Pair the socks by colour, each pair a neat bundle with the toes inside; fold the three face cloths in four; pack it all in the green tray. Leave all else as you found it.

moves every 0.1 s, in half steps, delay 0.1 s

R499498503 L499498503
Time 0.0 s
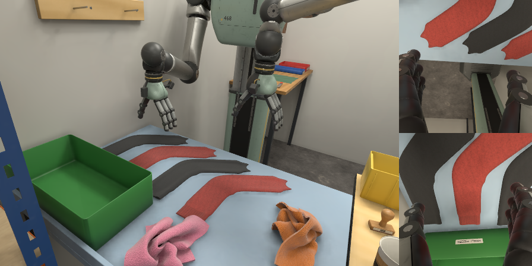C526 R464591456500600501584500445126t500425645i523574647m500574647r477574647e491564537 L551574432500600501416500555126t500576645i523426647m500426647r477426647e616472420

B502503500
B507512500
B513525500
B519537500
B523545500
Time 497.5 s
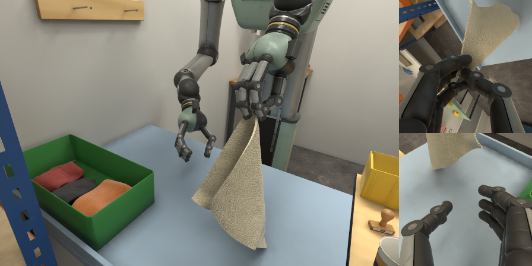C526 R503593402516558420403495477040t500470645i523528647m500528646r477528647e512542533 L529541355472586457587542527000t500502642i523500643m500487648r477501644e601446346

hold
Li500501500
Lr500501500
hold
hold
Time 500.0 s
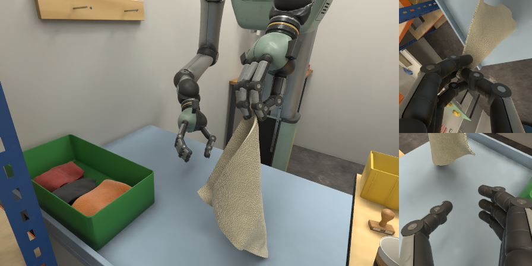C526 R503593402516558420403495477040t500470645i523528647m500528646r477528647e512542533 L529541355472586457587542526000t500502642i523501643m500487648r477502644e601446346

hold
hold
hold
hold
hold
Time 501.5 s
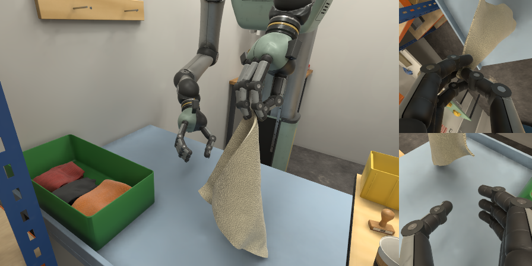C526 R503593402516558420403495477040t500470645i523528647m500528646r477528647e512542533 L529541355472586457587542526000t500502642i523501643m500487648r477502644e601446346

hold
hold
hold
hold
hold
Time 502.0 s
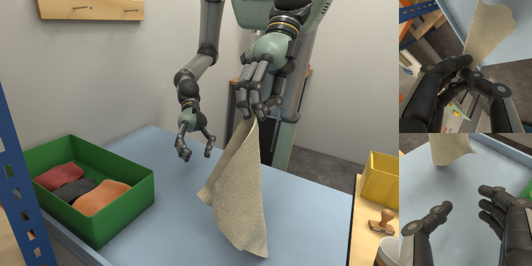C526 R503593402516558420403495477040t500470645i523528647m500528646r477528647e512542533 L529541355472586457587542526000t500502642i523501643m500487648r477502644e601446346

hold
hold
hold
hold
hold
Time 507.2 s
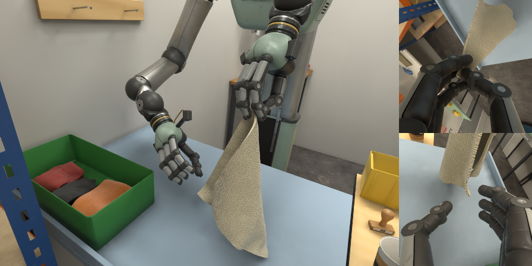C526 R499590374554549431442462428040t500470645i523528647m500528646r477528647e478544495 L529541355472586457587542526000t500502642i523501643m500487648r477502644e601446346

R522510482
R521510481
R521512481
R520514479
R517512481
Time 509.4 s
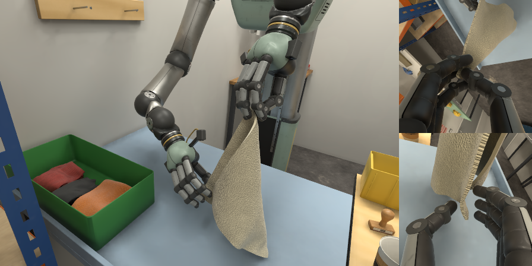C526 R508598363554549432442462428025t500478645i523519647m500521646r477520647e483545484 L529541355472586457587542527000t500502642i523501643m500487648r477502644e601446346

R501500502t500505500i500496500m500496500r500496500
R501500502t500505500i500495500m500496500r500495500
Rt500505500i500496500m500496500r500495500
Rm500496500
Ri500498500m500496500
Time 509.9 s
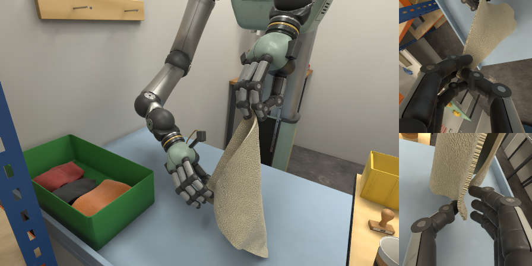C526 R508598363554549432442462428013t500485645i523513647m500516646r477513647e483545483 L529541355472586457587542527000t500502642i523501643m500487648r477502644e601446346

Rm500499501
Rt500506498i500497499m500498500r500497499
Rt500511496i500494498m500496499r500494498
Rt500516493i500491497m500493497r500491497
Ri500492497m500493497r500492497
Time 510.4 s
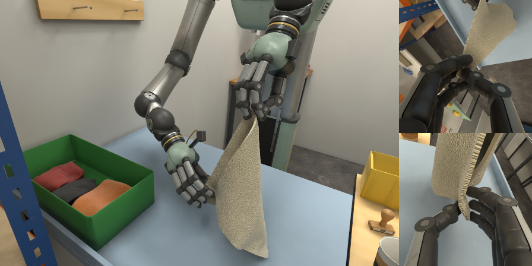C526 R508598363554549432442462428002t500492643i523508646m500512646r477508646e483545483 L529541355472586457587542526000t500502642i523501643m500487648r477502644e601446346

Rt500511495i500494498m500493497r500494498
hold
Ri500496499
Rm500491497r500499500
Rr500499500
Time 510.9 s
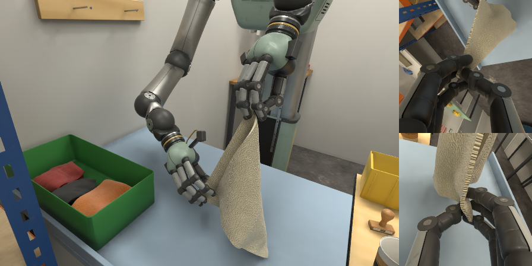C526 R508598363554549432442462428000t500496642i523503645m500513646r477500643e483545483 L529541355472586457587542526000t500502642i523501643m500487648r477502644e601446346

hold
Rt500509496
Rr500499500
hold
Rt500509495i500496498m500490497
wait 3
R496492505499502503500t500509495 L501502502501498502500
R490482511501506506500i500496499 L502506499501496502500
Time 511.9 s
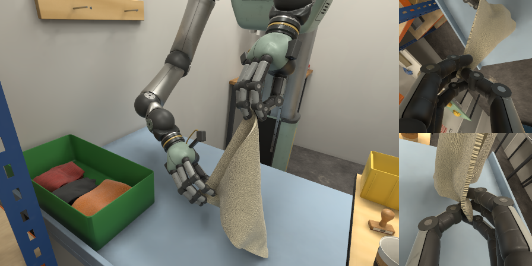C526 R508598363554549432442462428000t500497642i523503644m500513647r477499643e483545483 L529541355472586457587542526000t500502642i523501643m500487648r477502644e601446346

R481474516503512510500 L501508495503494501500
R478466518504514511500 L501510495504494502500
R476462521505516513500r500499500 L501514495505494504500e512508497
R473458521505516513500 L502516492505492501500
R474458520504516514500 L501514490505492501500
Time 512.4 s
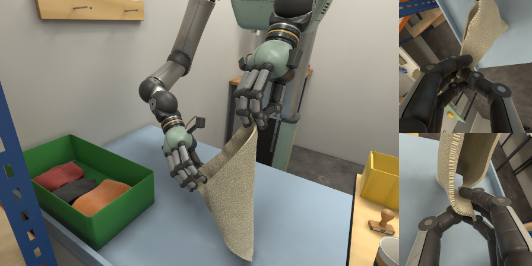C526 R502590367540557428438459433000t500497642i523500644m500513647r477499643e483546492 L529545353472587459584543533000t500502642i523501643m500487648r477502644e602448346

R473458518503514517500m500489497 L500514493505494501500
R473456518504512519500 L502516492505494501500
R472456519503510521500t500509496 L503516494505494501500
R473456518503508521500i500499500m500489496 L503516494505494501500
R475456517503508521500 L502516492504494500500
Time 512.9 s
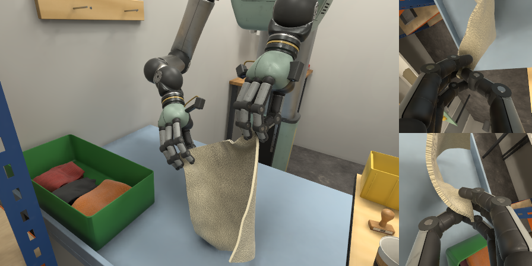C526 R494580371523564427438451438000t500497642i523500644m500513647r477498643e482545500 L529549351474588461582541540000t500502642i523501643m500487648r477502644e604451345

R476454514503510521500t500510495m500488496r500499500 L500516493504494500500
R478454513502510520500i500498500 L501516495505492501500
R479452512504508519500 L500516493505492501500
R482452513505506520500 L500514493507492500500
R483452510504508519500i500499499r500499500 L500514493507492500500
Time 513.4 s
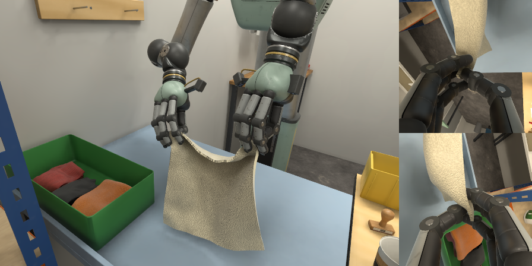C526 R487567375502569428444441441000t500498642i523498644m500513648r477497643e479544501 L529554348476590465579539548000t500502642i523501643m500487648r477502644e605455345

R487458510505508516500i500499499e490496476 L499514494504494500500
R491464508505506513500e493498472 L500512496503496501500
R494474506503504510500 L501508497503496501500
R498486504
R499494503501500502500
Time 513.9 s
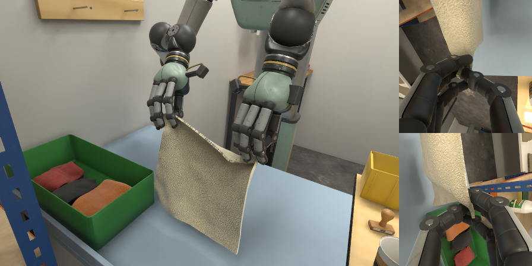C526 R483558377490572431448437442000t500498642i523498643m500514648r477497643e477543496 L529558346478592467576537554000t500502642i523501643m500487649r477502644e605457344

hold
R501498502
hold
hold
hold
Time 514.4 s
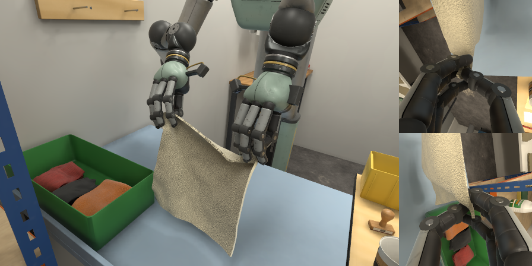C526 R483558377490572431449437442000t500498642i523498643m500514648r477497643e477544495 L529558346478592467576537554000t500502642i523501643m500487649r477502644e605457344

hold
hold
hold
hold
R502510499501500502500 L500510500
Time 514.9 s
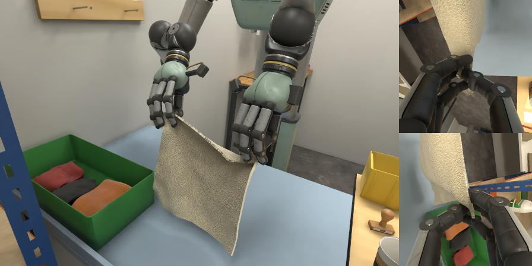C526 R483558377490572431449437442000t500498642i523498643m500514648r477497643e477544495 L529558346478592467576537553000t500502642i523501643m500487649r477502644e605457344

R501522497502502503500 L501522497502500499500
R502532496503502505500 L501532497
R502538499504504507500 L501538497501500497500e488520500
R505542504503504505500 L504542502502502496500e486518499
R505542509504502502500 L506540506505502497500
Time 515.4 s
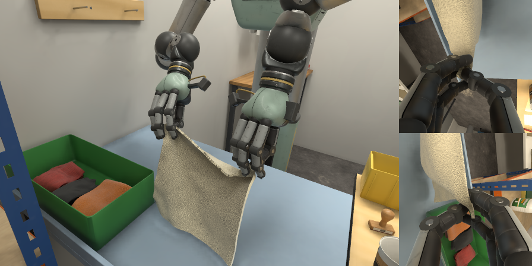C526 R484564375486573433450437441000t500498642i523498643m500514648r477497643e472541498 L529564345479593468576536554000t500502642i523501643m500487649r477502644e604461344

R513540518504502500500 L512538516505500497500
R520538526503502498500 L520536526505498497500
R525536534503502498500 L523534535505500497500
R526534540503500498500 L526534540505500497500
R527532542505500497500 L527534542505500497500
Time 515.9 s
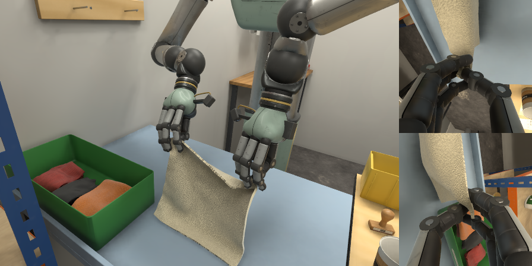C526 R488576381485576437448439440000t500498642i523498643m500514648r477497643e467538502 L533576351482595473578530555000t500502642i523501643m500487649r477502644e603467344

R529532541505502497500 L529532541505500497500e498518504
R529532541505502497500 L528532539505500497500
R525532539503502498500 L524532537503500498500
R524534537505502497500 L524534537503500498500
R523532535505502497500 L523532535503500498500
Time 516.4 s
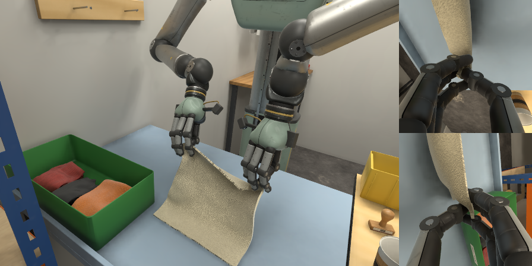C526 R495586392486579441446443438000t500498642i523498643m500514648r477497643e465535508 L540585361485596477578525556000t500502642i523501643m500487649r477502644e604473345

R524532537505502497500 L524532537503500498500
R524532537505502497500 L524532537503500498500
R526532536505502497500 L525530534503500498500e512542509
R526532536505500497500 L526530536503500498500e516540507
R526530536504500495500 L526530536503500498500e507532508
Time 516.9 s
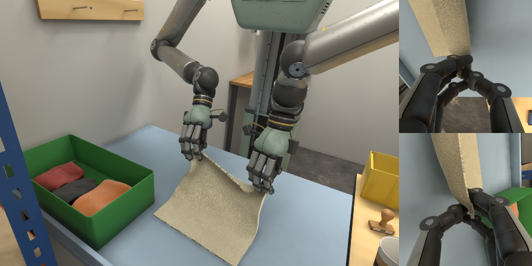C526 R501595401487582445443448436000t500498642i523498643m500514648r477497643e465535511 L546594371487597481579522557000t500502642i523501643m500487649r477502644e605481346

R524526537504502495500 L523528535503500498500
R525528539505502497500 L525528539503500498500
R524526537505502497500e500498504 L525526539503500498500
R526526540505502497500e501498506 L525526539503500498500e511534510
R526524540505500497500 L525526539503500498500e520540514
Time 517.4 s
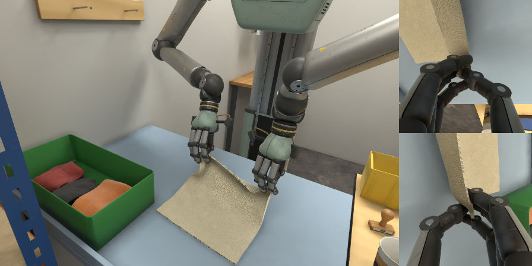C526 R507603411490585449440454434000t500498642i523498643m500514648r477497643e466535514 L553602381489598484579518558000t500502642i523501643m500487649r477502644e607489348

R528524539505500497500 L528524539503500498500e517536513
R528522539505500497500 L526522540
R528520539506500499500 L526520540502500499500
R526518540506500499500 L526518540503500498500
R526518540505500497500 L526518540
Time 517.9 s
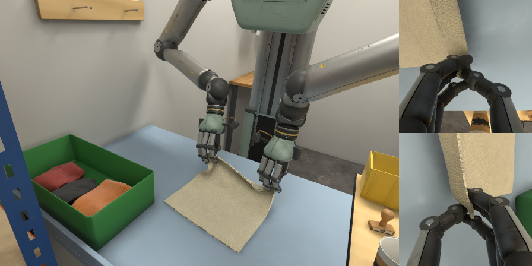C526 R514608420492588453439458432000t500498642i523498643m500514648r477497643e467535517 L559608390491599486580516558000t500502642i523501643m500487649r477502644e610498351

R523516535503500498500 L526516536503500498500
R520512530503500498500m500487495 L520512530e514522512
R515508521 L515508521e520522514
R508504514 L509504511e512514509
L502500503500500500500e504504502
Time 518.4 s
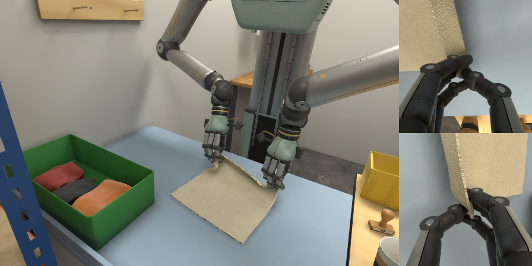C526 R519613429493590456439462431000t500499642i523498643m500514648r477497643e469536520 L565612399492599488580513559000t500502642i523501643m500487649r477502644e614504354

hold
hold
L501500502
hold
R503496501 L500496500
R501490502 L498490497
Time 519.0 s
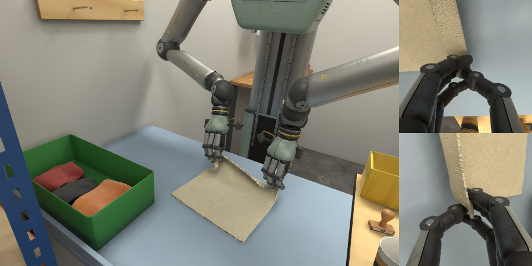C526 R519613429494590456439462431000t500499642i523498643m500514648r477497643e469536520 L565613399492599489580513559000t500502642i523501643m500487649r477502644e614505355

R498482501 L493482492498498501500
R496474500498500501500 L489476490497496502500
R495472499e488494491 L486472488497494502500
R494472497497502502500 L485472483498494504500
R491472493 L484472481498494504500
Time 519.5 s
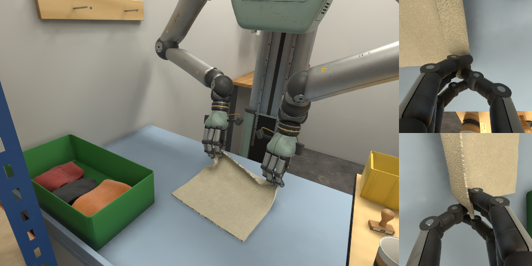C526 R519608429493589455439461431000t500499642i523498643m500514648r477497643e468535520 L563608396492599487578515561000t500502642i523501643m500487649r477502644e614503354

R490476492498500504500 L484476481497494502500
R491482489498500504500 L484482481498494501500
R491486489497502502500 L481488479499494503500
R487488487 L481490476498494504500e494486494
R484492481499502503500 L481492476498494504500
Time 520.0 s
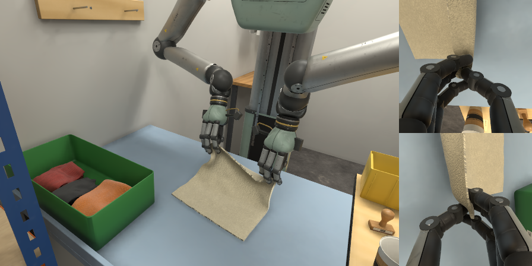C526 R516602426491588453439458433000t500499642i523498643m500514648r477497643e466534518 L558602391490598485574518565000t500502642i523501643m500487649r477502644e613500352

R482494478499502503500 L479492476499494503500
R480494474499502503500 L479492473499494503500
R480494474 L478494471499494503500
R480494474498502501500 L480496474499494503500
R480498474499502503500 L479496476498494504500
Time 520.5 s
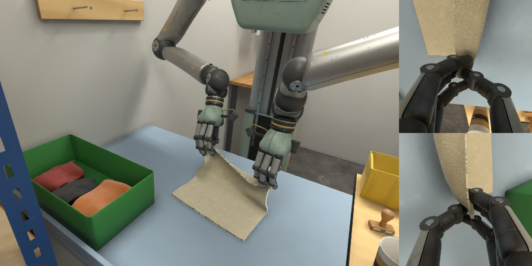C526 R511601420488587453439456434000t500499642i523498643m500514648r477497643e466534516 L553601384488598483570520568000t500502642i523501643m500487649r477502644e612497351

R481500476 L479498476499496503500
R483502475503500501500 L481504476499496503500e494494497
R483508475 L483510475499494503500
R484514477503500501500 L482514478499494503500
R484518477505500501500 L483518480501494502500
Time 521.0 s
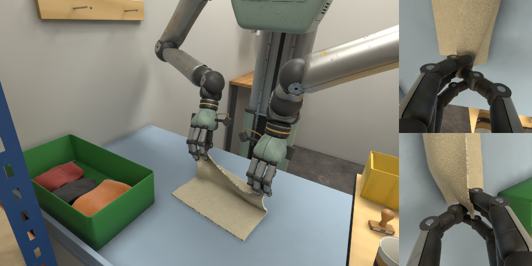C526 R505602412487588454439456434000t500499642i523498643m500514648r477497643e469537516 L546602376486597482566523572000t500502642i523501643m500487649r477502644e611496350

R485524479505500501500 L485522479499494503500
R485526479504502500500 L485524479499496503500
R485524479504502500500 L486526480499496503500
R484524481505500501500 L485524483500494504500
R485524483505500501500 L486524485
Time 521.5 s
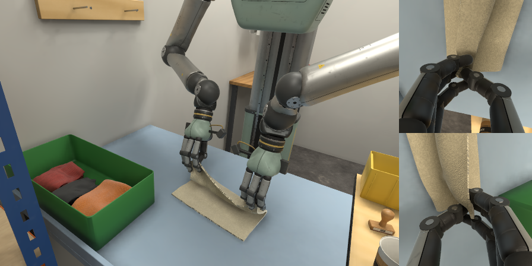C526 R500608406486590458438459433000t500499642i523498643m500514648r477497643e476541513 L542608370486597481562524575000t500502642i523501643m500487649r477502644e609499352

R487524482505500501500 L487524487499496503500e486508504
R488524484507500500500 L490526487499494503500m500516494
R487524487507500500500 L490524487
R492520491504500500500 L492522491499496503500
R493516492503500501500 L494516494
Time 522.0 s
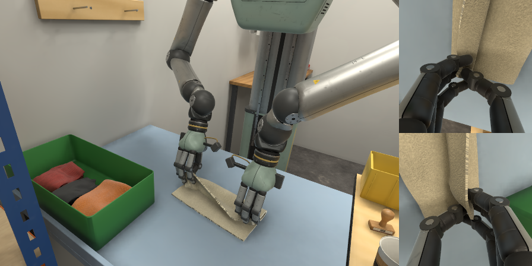C526 R496616401485592464438463430000t500499642i523498643m500514648r477497643e481545508 L538616366484597481558525578000t500502642i523501643m500487649r477502644e607502353

R498510497e501500486 L499510498501498502500
Re499500491 L500504500
R499500503
hold
hold
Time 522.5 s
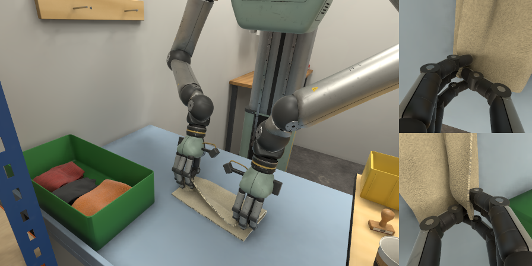C526 R495618400485593466438464430000t500499642i523498643m500514648r477497643e482545505 L537618364483597481556525579000t500502642i523501643m500487649r477502644e607504354

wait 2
R501502502502502499500
L500500500
R501502502 L500502500
R498502501 L499504503
R498504501 L499504503498500501500
